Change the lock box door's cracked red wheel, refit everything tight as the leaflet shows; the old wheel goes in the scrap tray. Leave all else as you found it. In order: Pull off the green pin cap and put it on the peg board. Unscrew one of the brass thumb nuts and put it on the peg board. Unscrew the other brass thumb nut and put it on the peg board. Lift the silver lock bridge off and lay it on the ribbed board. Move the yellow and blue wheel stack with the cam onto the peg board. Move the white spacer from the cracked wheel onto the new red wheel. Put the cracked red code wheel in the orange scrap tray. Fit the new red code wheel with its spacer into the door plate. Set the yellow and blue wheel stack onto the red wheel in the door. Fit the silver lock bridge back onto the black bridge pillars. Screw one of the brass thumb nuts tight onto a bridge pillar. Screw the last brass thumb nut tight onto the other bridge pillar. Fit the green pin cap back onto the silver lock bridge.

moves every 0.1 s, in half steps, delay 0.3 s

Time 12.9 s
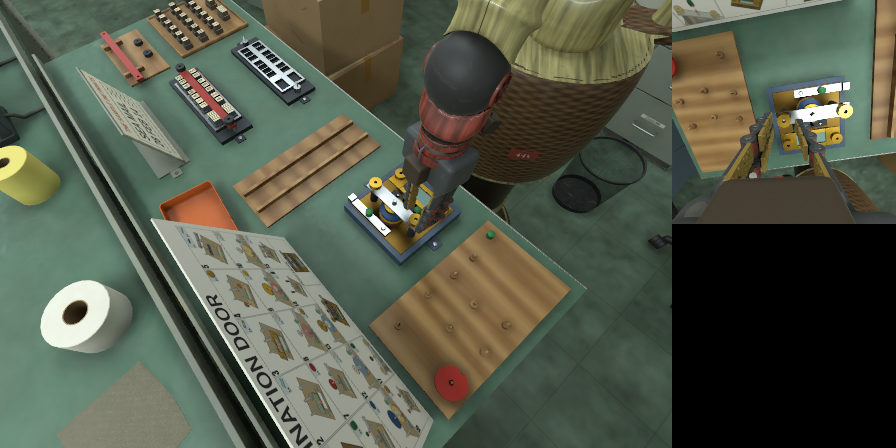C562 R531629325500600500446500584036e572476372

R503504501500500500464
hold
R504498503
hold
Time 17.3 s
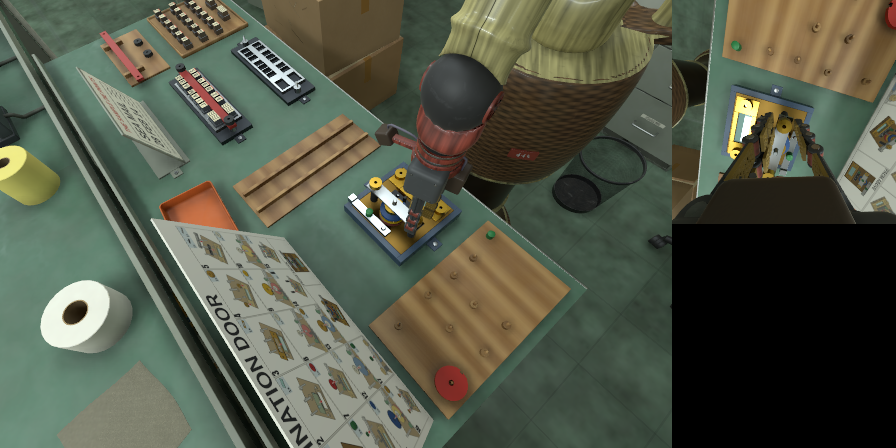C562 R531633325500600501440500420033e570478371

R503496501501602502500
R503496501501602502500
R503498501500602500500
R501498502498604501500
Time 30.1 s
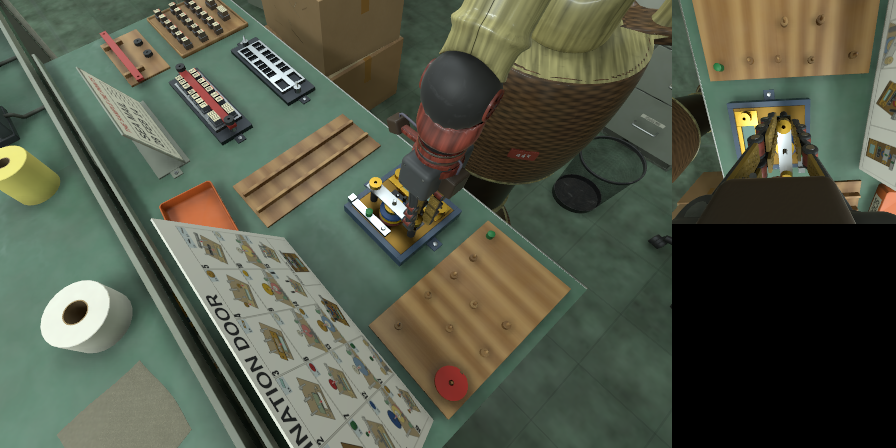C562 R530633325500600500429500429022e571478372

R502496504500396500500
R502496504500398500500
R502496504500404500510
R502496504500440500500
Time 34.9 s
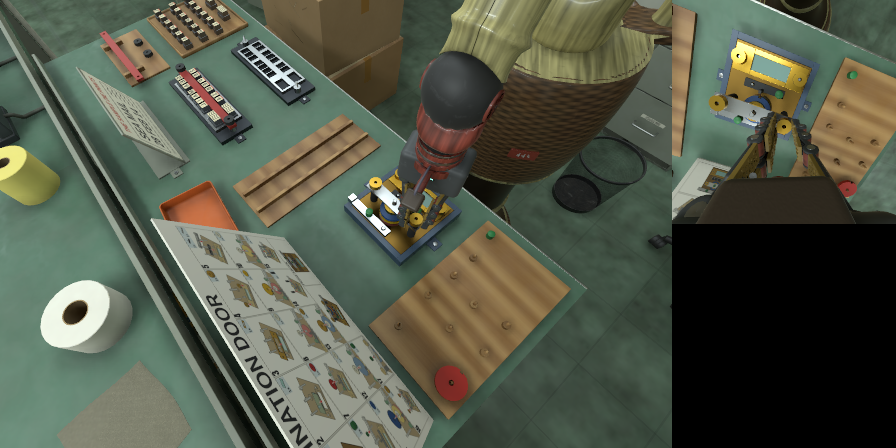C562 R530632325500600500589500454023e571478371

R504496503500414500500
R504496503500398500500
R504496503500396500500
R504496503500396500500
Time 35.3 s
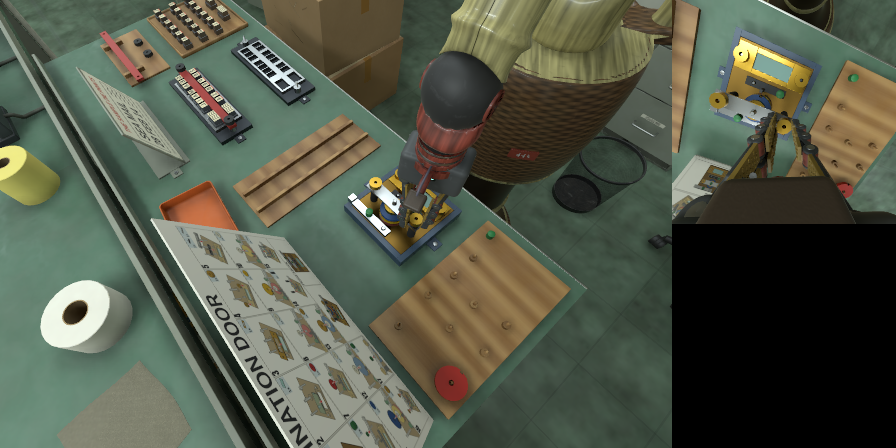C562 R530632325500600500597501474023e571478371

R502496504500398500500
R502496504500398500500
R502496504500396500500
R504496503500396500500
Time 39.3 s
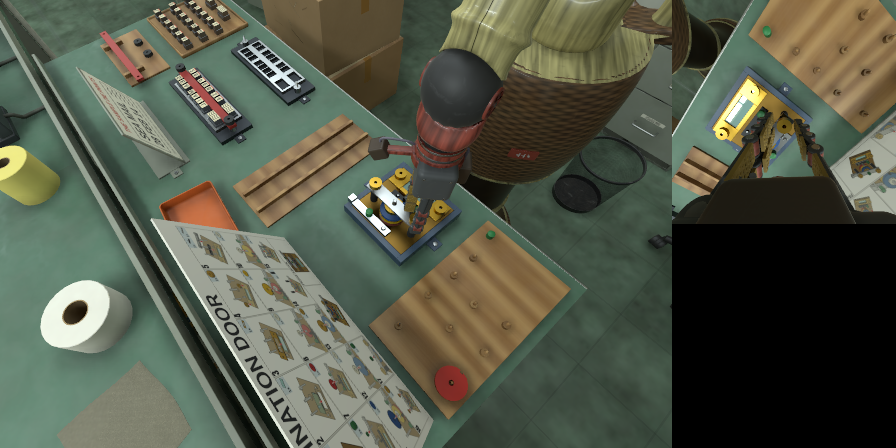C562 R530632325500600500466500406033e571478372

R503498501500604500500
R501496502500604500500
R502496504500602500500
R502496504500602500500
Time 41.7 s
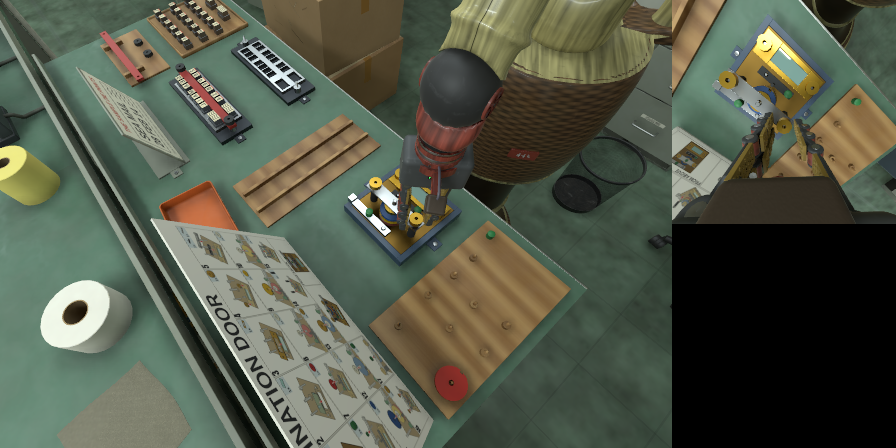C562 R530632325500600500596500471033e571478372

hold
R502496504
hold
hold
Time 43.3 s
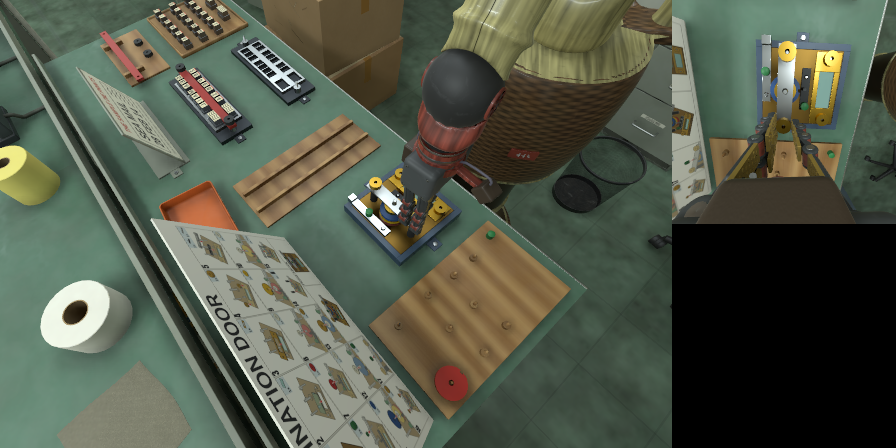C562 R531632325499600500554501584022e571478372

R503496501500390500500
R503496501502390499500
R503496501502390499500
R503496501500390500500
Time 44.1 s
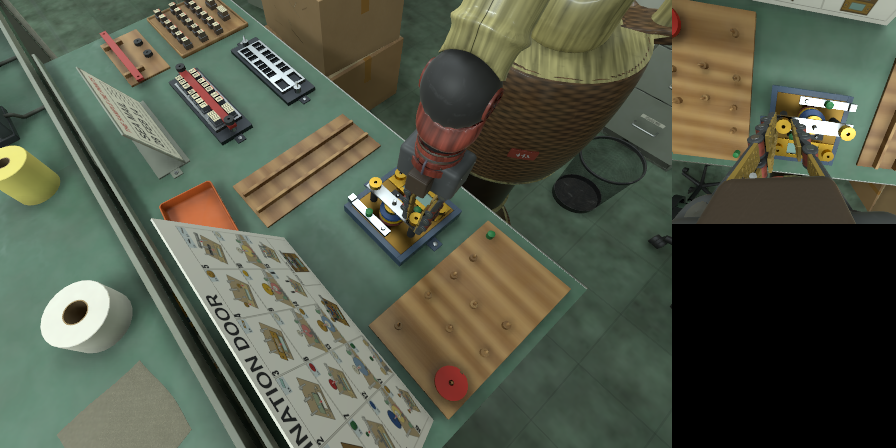C562 R530632325500600500412500547022e571478372

R504496503500390500500
R504496503500392500500
R504496503500392500500
R504496503500390500500
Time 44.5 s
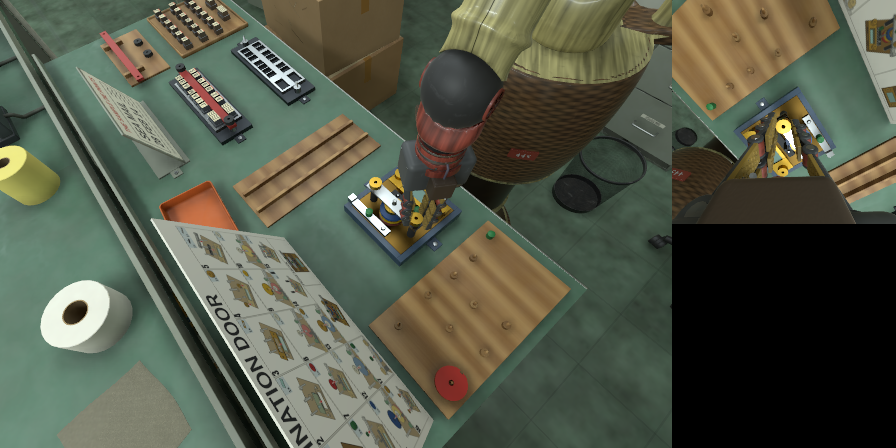C562 R530632325499600500403500476022e571478372

R504496503500390500500
R504496503500390500500
R504494503500392500500
R504492503500392500500
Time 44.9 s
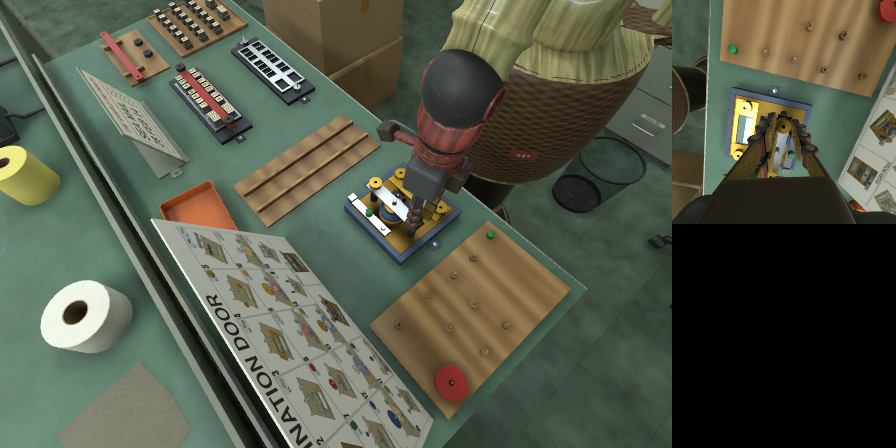C562 R530632325499600500461500408022e571478372

R502492504500398500500
R502494504500436500500
hold
hold
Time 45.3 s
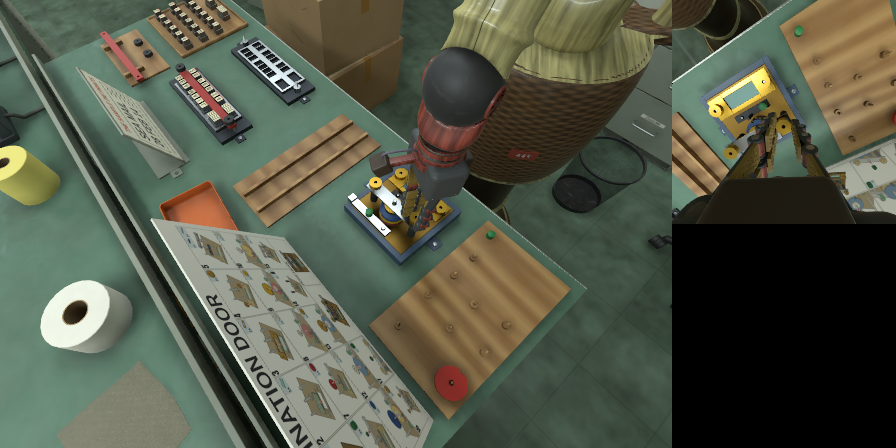C562 R531631325499600500541500409022e572477372

hold
hold
R503486501
R504474500500502500500
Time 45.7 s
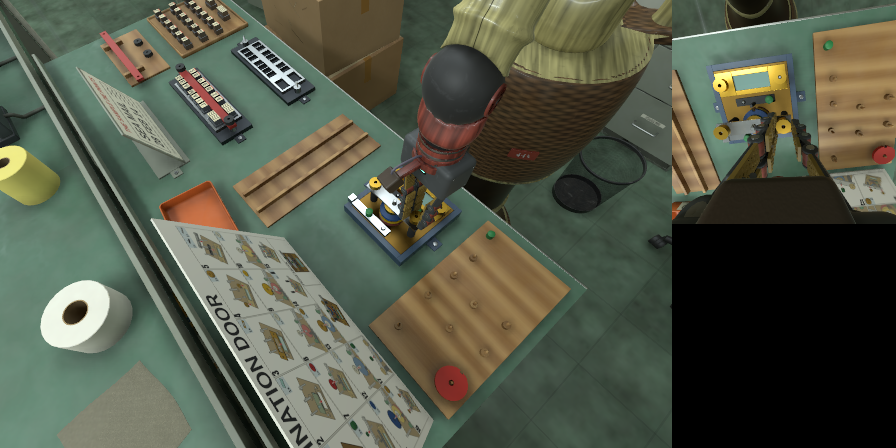C562 R530631325500600500557500418022e572477372

R520466496500516500500
R537468493500530500500
R552480490500534500500
R557492487500536500500
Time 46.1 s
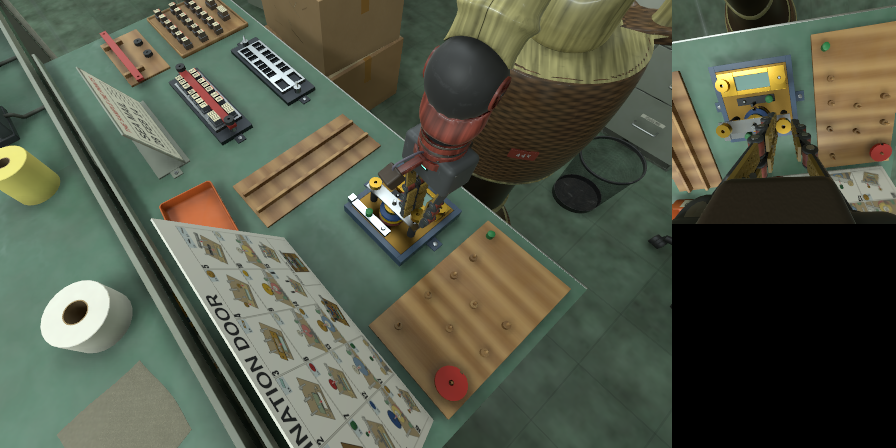C562 R532627325500600500552500415022e574475374

R557500487502536499500
R557504487501536497500
R558506489499536498500
R556508490498536501500
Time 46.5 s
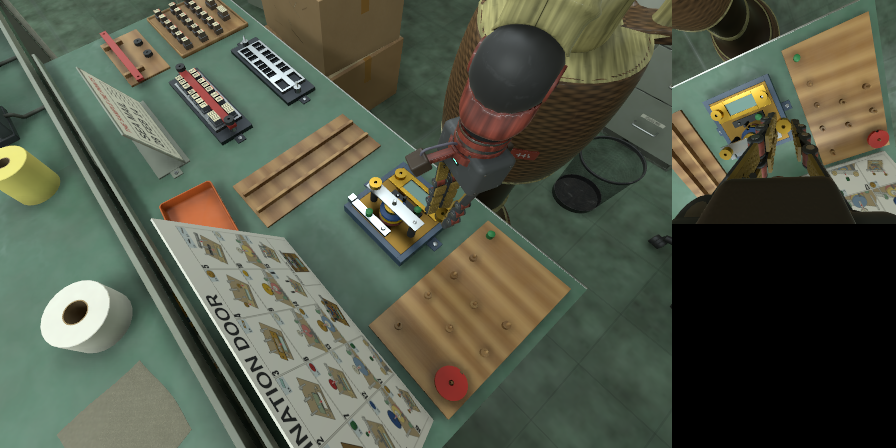C562 R544625322499600501528501404022e581473374

R556508490498536501500
R556510490499536498500
R554512486499536498500
R552516487499538498500
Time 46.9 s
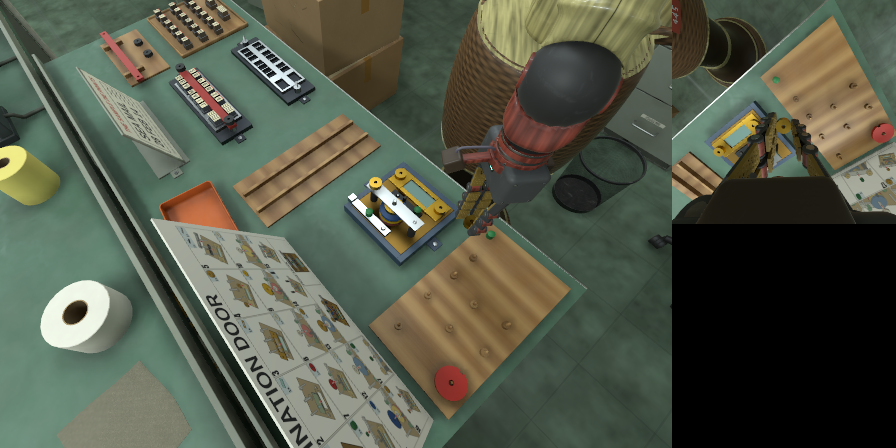C562 R556628320499600500501500400022e586473372

R553518489500538500500
R552522490500536500500
R548526492499536498500
R544532492499536498500
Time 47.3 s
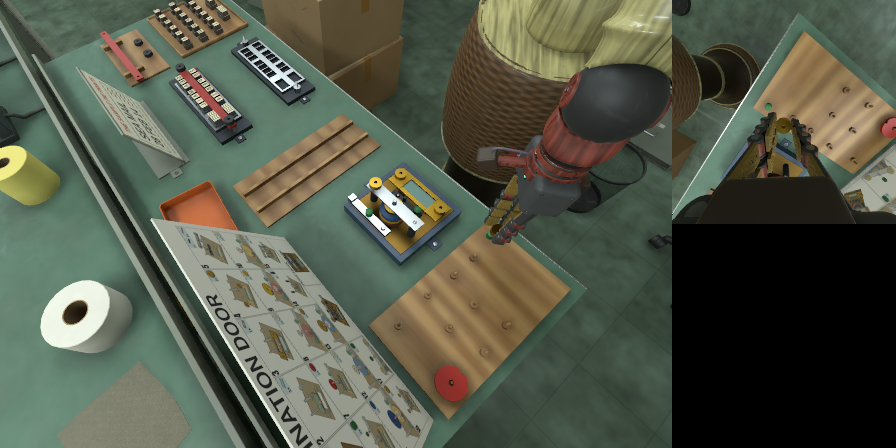C562 R566631317499600500476500403022e589474370

R533540493499536498500
R521546497500534500500
R509544500498528501500
R501538502497518499500
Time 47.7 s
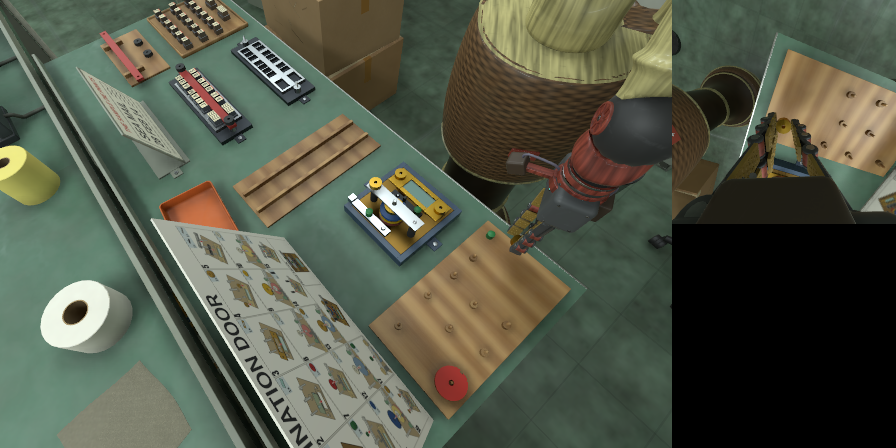C562 R577638315499600501450500413022e593477364

R500524504499508498500
R499508503500502500511
R498500501
hold
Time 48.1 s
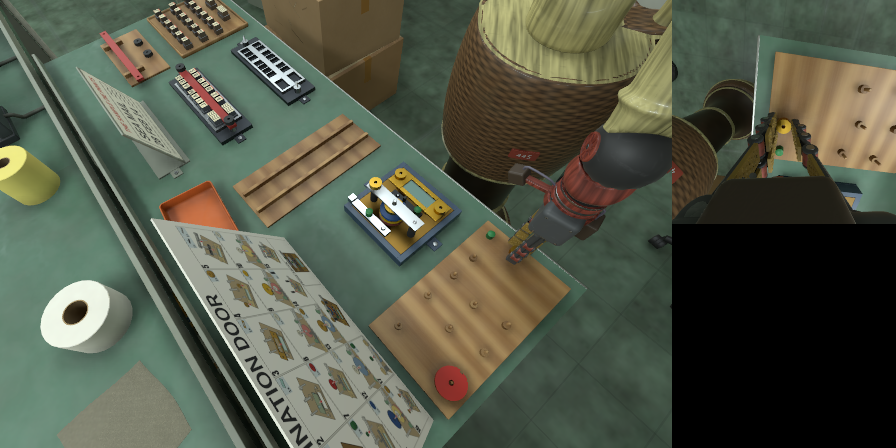C562 R579648314500600500436500423022e593483357

R499498503
hold
hold
hold
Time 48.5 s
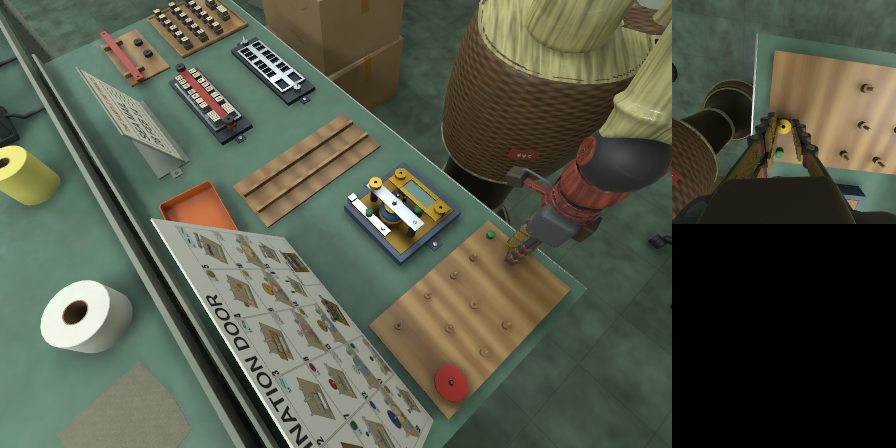C562 R579649314499600501435500424027e592484356

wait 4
R496498502
hold
hold
hold
R499486503
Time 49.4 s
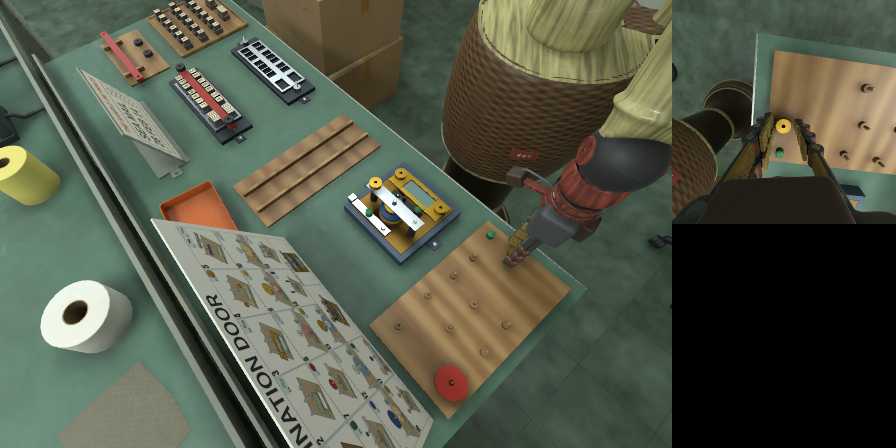C562 R578649314499600501435500424034e592485356

R499474503
R499462503
R499458503500504500500
R494456506500516500500
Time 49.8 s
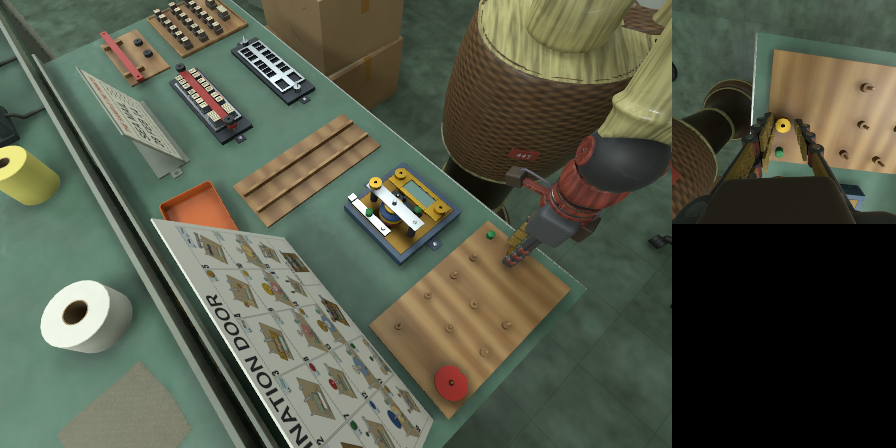C562 R578647314499600501435500424033e592483358

R489456508500528500503
R479458512500534500500
R472464515500536500500
R465472519500536500500
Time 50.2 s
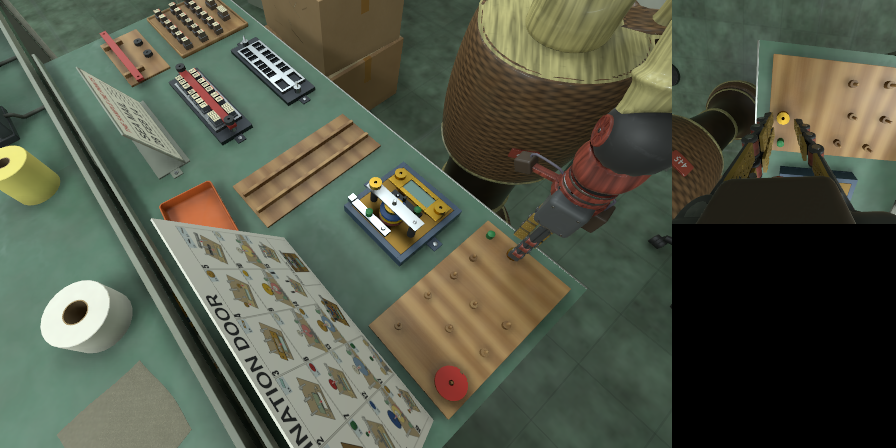C562 R578639315499600500429500429034e594477364

R463476520500536500500
R460478519500536500500
R461480521500534500500
R461484524500534500500
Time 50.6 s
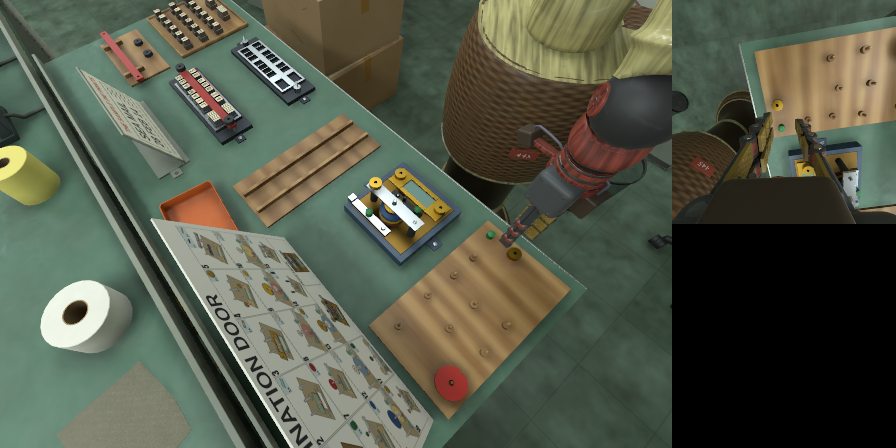C562 R572632317499600500415499448037e592474369

R460486522500536500500
R460486522501536502500
R460488522501536502500
R460490522500534500500
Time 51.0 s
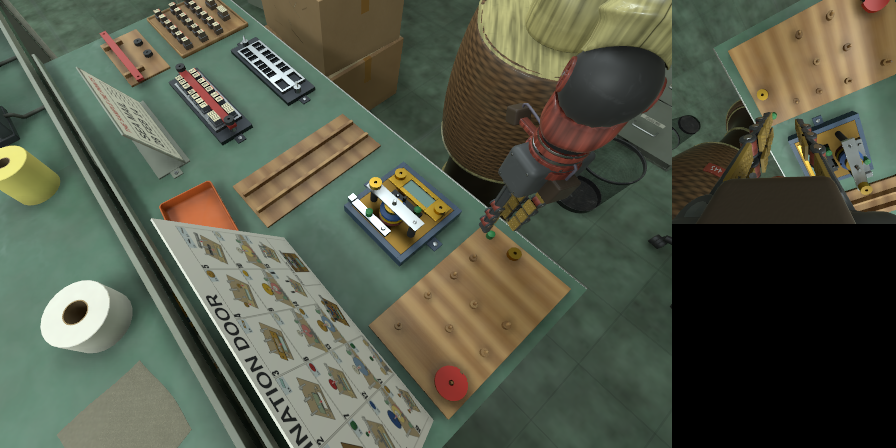C562 R563628322500600500403500476037e588472374

R460490522500534500500
R461490524501536502500
R461490524501536502500
R460490522500534500500
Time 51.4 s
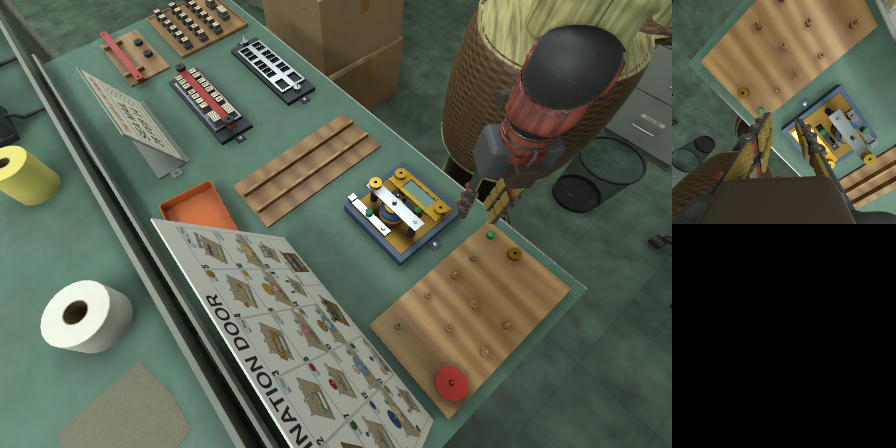C562 R554626326500600500400500503037e585471377

R459490520500534500500
R460490522501536502500
R460490522501536502500
R460492522501536502500
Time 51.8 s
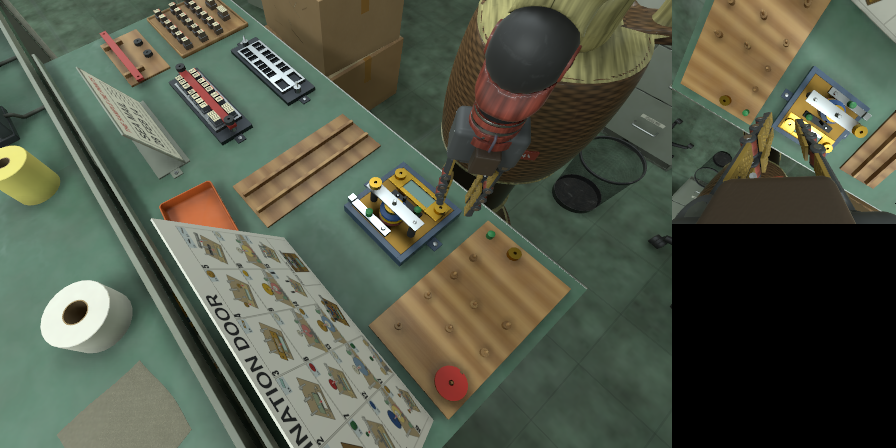C562 R546625330500600500403500526036e582471379

R461492524501534502500
R461492524500534500500
R460492522500536500500
R460494522500536500500
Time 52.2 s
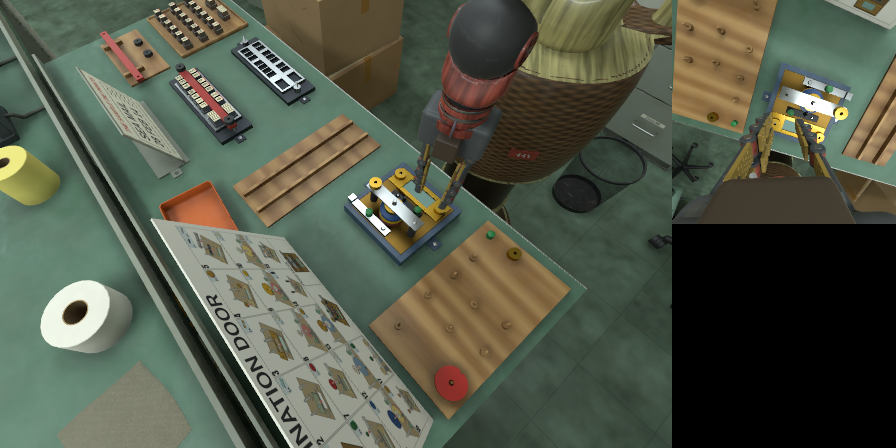C562 R535624335500600500416500554037e578471382

R462496523501534502500
R462496523501534502500
R461496521501536502500
R461500521501536502500
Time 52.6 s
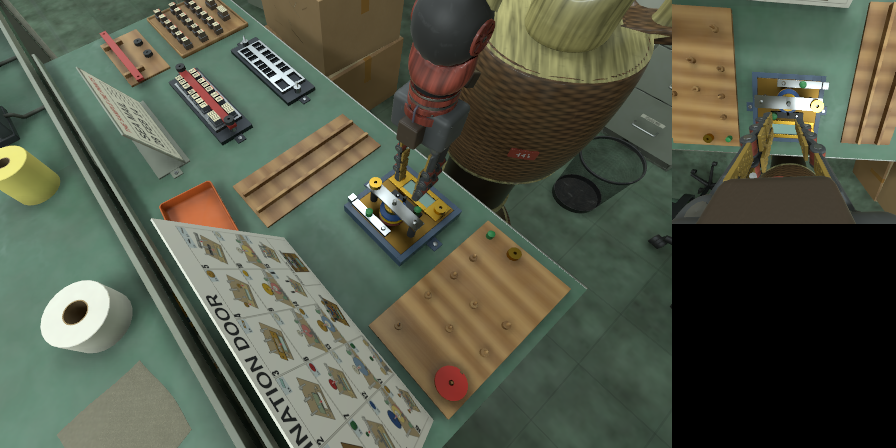C562 R526623340500600500434500575036e573471384

R464506522500534500500
R471514518500524500500
R480520513501514502500
R492516507
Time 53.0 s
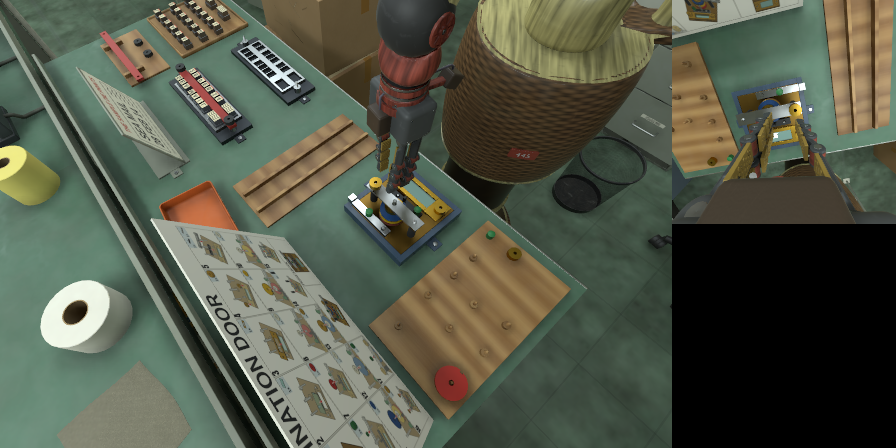C562 R517623344500600500456500590037e568473385

R498506501
hold
hold
R504496503
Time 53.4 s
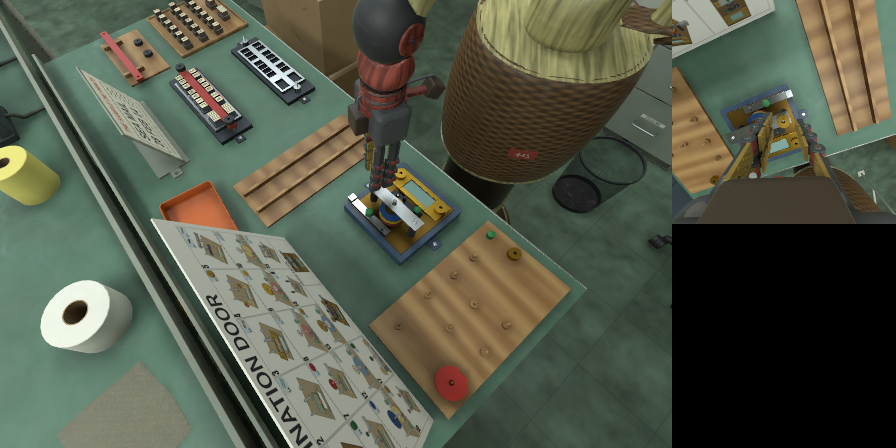C562 R513627346500600500465500594037e565475384

hold
hold
hold
R504496500
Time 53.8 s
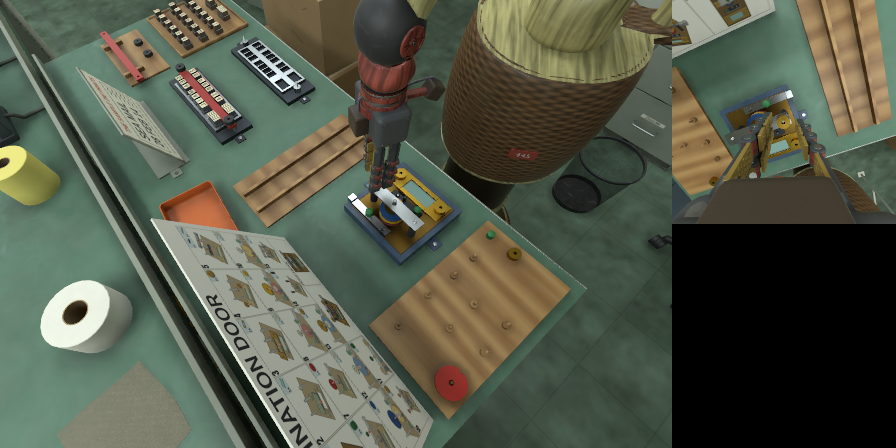C562 R513627346500600501465499593037e565475384

hold
R505496502
hold
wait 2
R503506501
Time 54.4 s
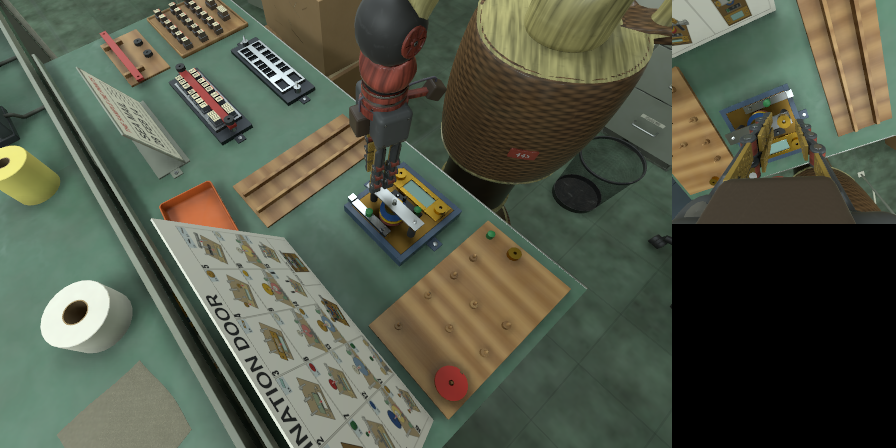C562 R513627346500600501464499593037e565475384

R503516501
R503520501
R501518502
R502510504
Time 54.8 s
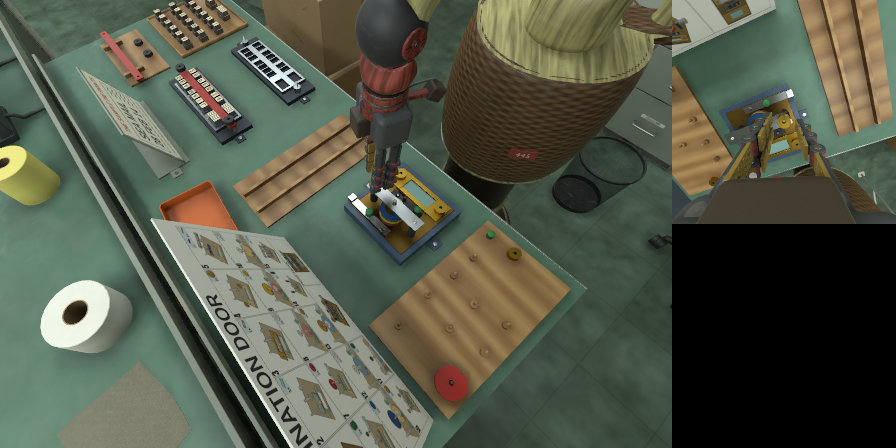C562 R514629346500600501465499593037e564476383

R504502503500502500464
R503500501
hold
hold
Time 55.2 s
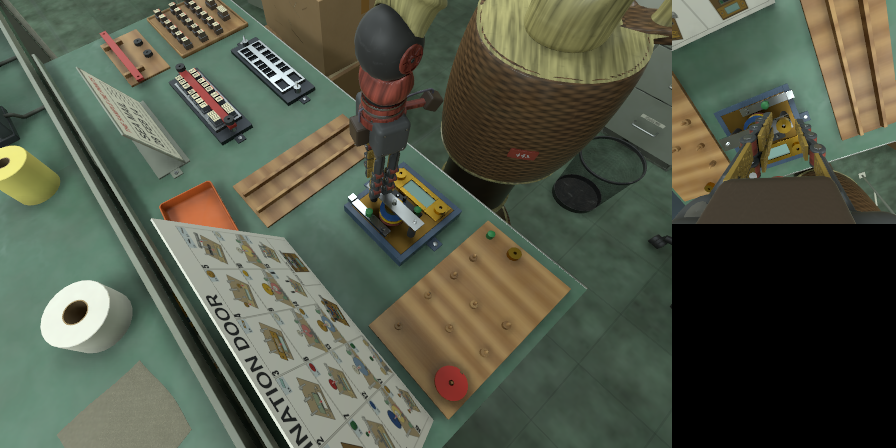C562 R513633346500600501465499594036e563478382

hold
hold
hold
hold
